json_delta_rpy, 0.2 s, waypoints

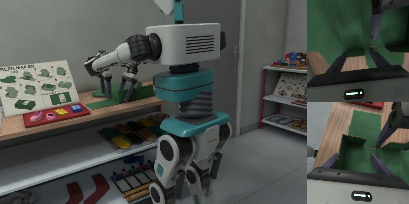R 504 114 869, 2 48 -88, 100 -3 0, 107. L 629 164 886, 16 -6 -98, -99 3 -17, 91. Base. Camera -816 769 1253, 80 -54 -28, -57 -82 -6

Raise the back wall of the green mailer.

{"right": {"position": {"x": 0.5, "y": -3.0, "z": -13.8}, "rotation": {"roll": -1.0, "pitch": 1.2, "yaw": -0.2}, "grip": 0.81}, "left": {"position": {"x": -10.9, "y": -0.2, "z": 12.1}, "rotation": {"roll": -0.6, "pitch": 3.8, "yaw": -0.5}, "grip": 0.70}}
